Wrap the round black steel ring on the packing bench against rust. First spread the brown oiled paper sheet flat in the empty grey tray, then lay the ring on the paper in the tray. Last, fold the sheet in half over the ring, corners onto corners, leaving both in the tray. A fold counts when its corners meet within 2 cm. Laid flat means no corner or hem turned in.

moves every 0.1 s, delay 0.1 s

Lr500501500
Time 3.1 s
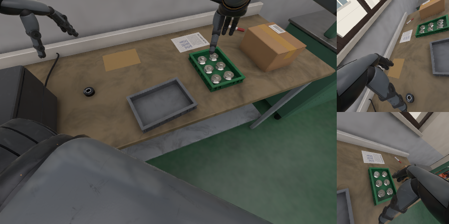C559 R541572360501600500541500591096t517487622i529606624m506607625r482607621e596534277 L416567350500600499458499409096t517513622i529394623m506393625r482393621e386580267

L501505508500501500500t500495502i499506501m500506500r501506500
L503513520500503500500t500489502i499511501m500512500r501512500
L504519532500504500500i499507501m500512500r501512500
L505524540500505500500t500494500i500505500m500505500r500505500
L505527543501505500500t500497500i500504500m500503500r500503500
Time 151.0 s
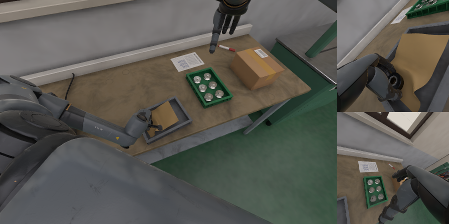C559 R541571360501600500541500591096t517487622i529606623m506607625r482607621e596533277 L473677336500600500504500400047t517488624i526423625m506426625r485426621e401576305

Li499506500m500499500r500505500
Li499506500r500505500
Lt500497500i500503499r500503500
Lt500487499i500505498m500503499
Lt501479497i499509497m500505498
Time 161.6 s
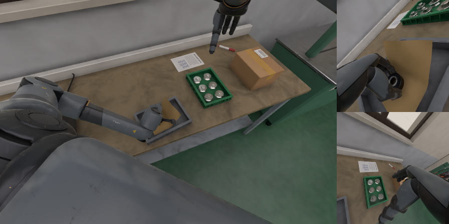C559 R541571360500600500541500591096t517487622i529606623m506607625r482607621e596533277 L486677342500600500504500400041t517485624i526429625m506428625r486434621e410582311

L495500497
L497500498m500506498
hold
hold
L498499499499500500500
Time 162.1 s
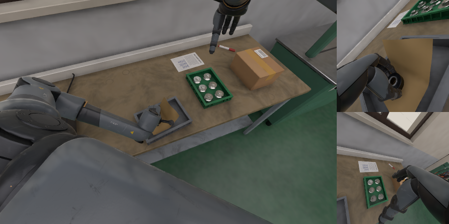C559 R541571360501600500541500591096t517487622i529606623m506607625r482607621e596533277 L484677342500600500504500400040t517485624i526429625m506428624r486434621e409582310

L497498498
L495499497
L494499496
L493499495
L493499496
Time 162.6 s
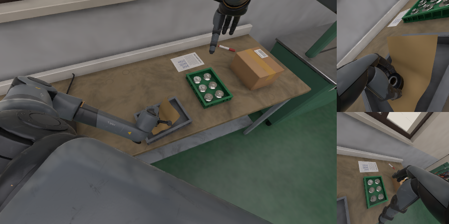C559 R541571360501600500541500591096t517487622i529606623m506607625r482607621e596533277 L482677340500600499504499400040t517485624i526429625m506428624r486434621e407581309

L492500496
L493500496
L495500497
L497500498
L498500499
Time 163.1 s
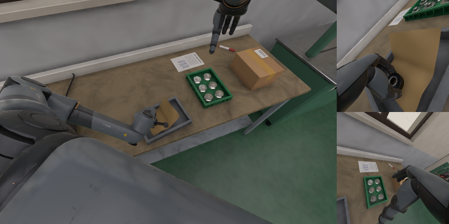C559 R541571360501600500541500591096t517487622i529606623m506607625r482607621e596533277 L479677339500600499504499400040t517485624i526429625m506428624r486434621e405579307

hold
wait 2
L501500501
L503500501501500500500
L505500502e504501504
L506500503
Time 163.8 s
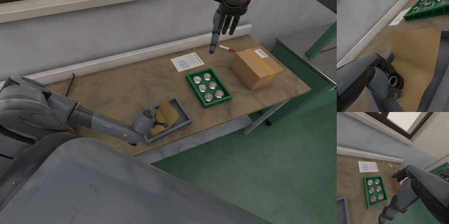C559 R541571360501600500541500591096t517487622i529606623m506607625r482607621e596533277 L479677339500600500504500400040t517486624i526429625m506428624r486434621e405579307

L506500503
L504500502
L502500501
hold
hold
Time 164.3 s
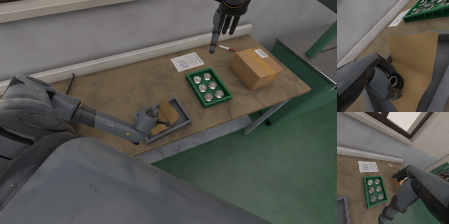C559 R541571360501600500541500591096t517487622i529606623m506607625r482607621e596533277 L481677340500600500504500400040t517486624i526429625m506428624r486434621e406580309

Lt502485498i499510498m500504499
Lt501495500i500504500m500501500
Lt500501500i500499500m500499500r500499500
L500501500t500501500i500499500m500499500r500498500
Lt500501500i500498500m500498500r500497500
Lt500502500i500498500m500497500r500497500
Lt500505500i501493500m500493500r499493500
Lt500505500i501490500m500492500r499488500
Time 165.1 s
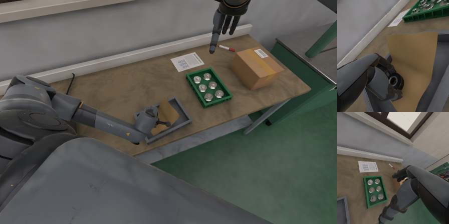C559 R541571360501600500541500591096t517487622i529606623m506607625r482607621e596533277 L481677340500600500504500400046t517488624i526426625m506425624r485431621e407580309

Lt500501500i501493499r499488500
Lt500498500
hold
hold
L500488500t500502500i500497500m500497500r500497500
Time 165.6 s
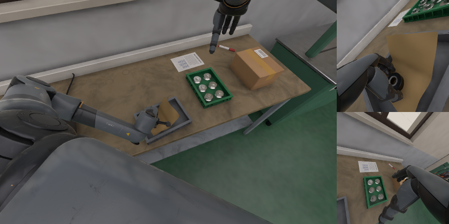C559 R541571360501600500541500591096t517487622i529606623m506607625r482607621e596533277 L481677340500600500504500400056t517490624i527417624m506417624r484418621e407580309

L501477500499501500500t500508500i501492500m500491500r499491500
L503474500498504501500t500513500i501487500m500487500r499487500
L505476501497507502500t500514500i501489501m500486500r499486500
L507478501495511503500i501492500
L509479502493515504500m500496500e499476510
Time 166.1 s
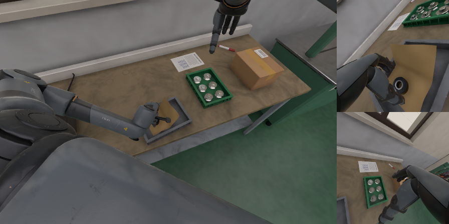C559 R541571360501600500541500591096t517487622i529606623m506607625r482607621e596533277 L482667340499600498498498400082t517503624i528404625m506404625r483404621e404574310

L510479502492517504500i500498500
L510479502492517504500
L511480502492517504500
L512481501492516504500
L514483501492516504500
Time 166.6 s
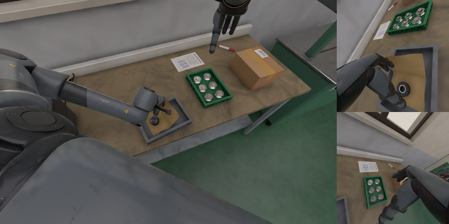C559 R541571360501600500541500591096t517487622i529606623m506607625r482607621e596533277 L487656341489598485469482407090t517507624i528400625m506400625r483400621e404562315

L515485502492517504500
L517488502493517504500
L520491502493516504500
L521493501492516505500
L522494501492517505500
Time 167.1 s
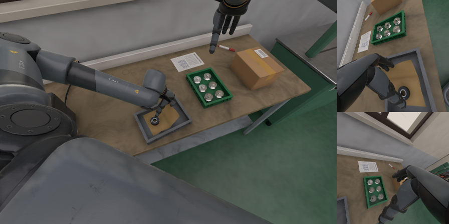C559 R541571360501600500541500591096t517487622i529606623m506607625r482607621e596533277 L496648341476594477444467424090t517507624i528400625m506400625r483400621e411557321

L522497502493517504500
L521500502493516504500
L517506501494513505500e527502513
L513514502495511505500
L510521502496509505500
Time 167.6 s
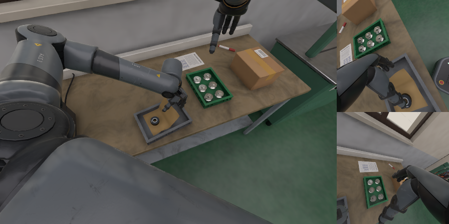C559 R541571360501600500541500591096t517487622i529606623m506607625r482607621e596533277 L507648342460588473428452450090t517507624i528400625m506400625r483400621e425558329

L507524501497507505500
L503516501499504503500
hold
hold
hold
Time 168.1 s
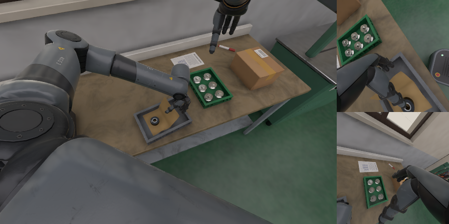C560 R541571360500600500541500591096t517487622i529606623m506607625r482607621e596533277 L509656342452584474426445460090t517507624i528400625m506400625r483400621e434563331

hold
L496507496
L490514492
L486516489
L483515487
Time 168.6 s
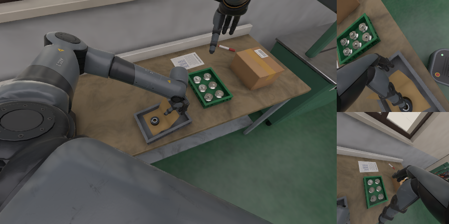C559 R541571360500600500541500591096t517487622i529606623m506607625r482607621e596533277 L507659341452584474426445460090t517507624i528400625m506400625r483400621e432564331

L481513486
L480510486
L479502486
L479495487
L478497487
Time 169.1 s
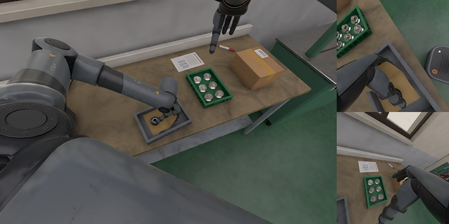C559 R541571360500600500541500591096t517487622i529606623m506607625r482607621e596533277 L497665333452584474426445460090t517507624i528400625m506400625r483400621e424565327

L479502487e484493493
L484508490e492497496
L491512495e496503497
L497512498e500505499
L500510500e502506500
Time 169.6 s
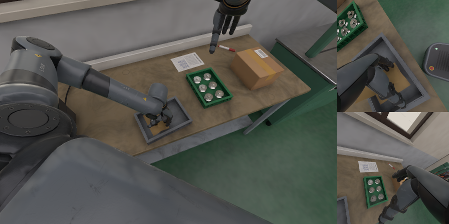C559 R541571360501600500541500591096t517487622i529606623m506607625r482607621e596533277 L488667328452584474426446460090t517507624i528400625m506400625r483400621e417563324

L501509500
L500507500
L500505500
L499505499
L498505499
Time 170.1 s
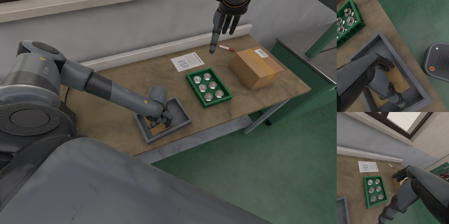C559 R541571360501600500541500591096t517487622i529606623m506607625r482607621e596533277 L488671328453584474426446460089t517507624i528402626m506400625r483400621e418565324

Li500497499
Li500496499
Li501495498m500498500
L498503499i501494498
L498499499
L498494500i501494499m500498500
L498491503
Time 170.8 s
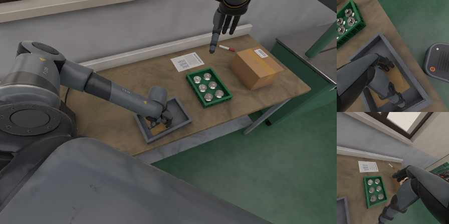C559 R541571360501600500541500591096t517487622i529606623m506607625r482607621e596533277 L488670328453584475426446460090t517507624i528400624m506400625r483400621e418565324

L497490507i500502501
L493494514
L490498519i500503501m500501500
L490502518
L492506515
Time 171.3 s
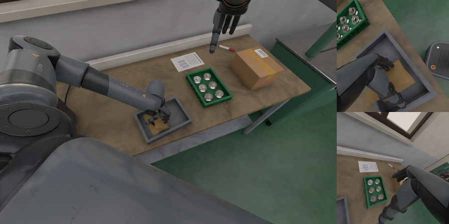C559 R541571360500600500541500591096t517487622i529606623m506607625r482607621e596533277 L485667334452584474426446460091t517507624i529399625m506399625r483400621e416562324

L496508508
L499508502
L500508499
L500507499
L498507499
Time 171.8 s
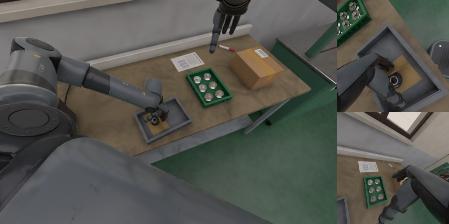C559 R541571360501600500541500591096t517487622i529606623m506607625r482607621e596533277 L483670338452584474426446460089t517507624i528402625m506400625r483400621e417563324

Li500497499
Li500495498m500499500
hold
Li501494498m500498500
L497505498499500502500i501493499
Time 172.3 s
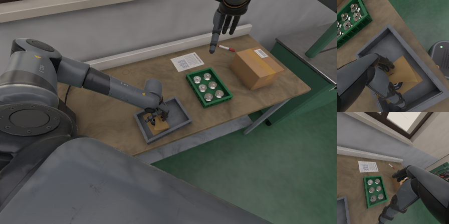C559 R541571360500600500541500591096t517487622i529606623m506607625r482607621e596533277 L484671338454585475425447459087t517507624i528404625m506402624r483400621e417564324

Lm500497500
Li501492498
hold
Li501491498
Li501491498m500497500
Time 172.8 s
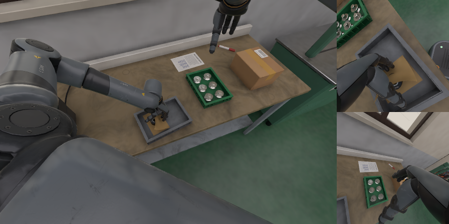C559 R541571360501600500541499591096t517487622i529606623m506607625r482607621e596533277 L484671338454585475425448459088t517507624i528403625m506401624r483400621e417564324

hold
Li501490497
L498501499
L498496499i501490497
L499492503
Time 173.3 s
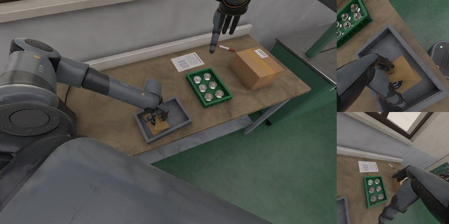C559 R541571360501600500541499591096t517487622i529606623m506607625r482607621e596533277 L483670338454585475425447460091t517507624i528400625m506398624r483400621e416563324

L498490506m500501501
L494492511i500504501m500502500
L491496517i499507502m500502500
L490501518e502495502
L492505515
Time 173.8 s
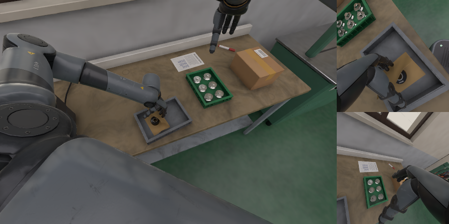C559 R541570360500600500541500591096t517487622i529606623m506607625r482607621e596533277 L481667343452584474426446460092t517507624i529397624m506399625r483400621e415560324

L495508509
L499509503i500501500
L499509500
L499508500
L499506500
